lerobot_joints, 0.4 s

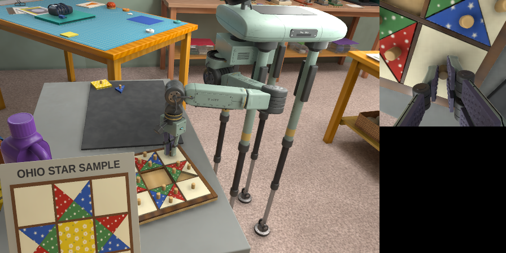R joints -109 99 81 118 78 93 -44, 505 316 49, 0 0 -100, 55 -83 0, 10. Torso joints 570. Base. Camera 716 1226 750, -24 -81 -53, -97 24 7
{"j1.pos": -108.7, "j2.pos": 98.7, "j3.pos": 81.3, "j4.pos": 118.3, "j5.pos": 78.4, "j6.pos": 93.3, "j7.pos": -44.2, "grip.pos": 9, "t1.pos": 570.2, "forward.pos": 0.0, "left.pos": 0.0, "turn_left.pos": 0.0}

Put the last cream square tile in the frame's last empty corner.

{"j1.pos": -108.7, "j2.pos": 98.7, "j3.pos": 81.4, "j4.pos": 118.3, "j5.pos": 78.4, "j6.pos": 93.3, "j7.pos": -44.2, "grip.pos": 20, "t1.pos": 570.2, "forward.pos": -0.1, "left.pos": 0.2, "turn_left.pos": 0.0}
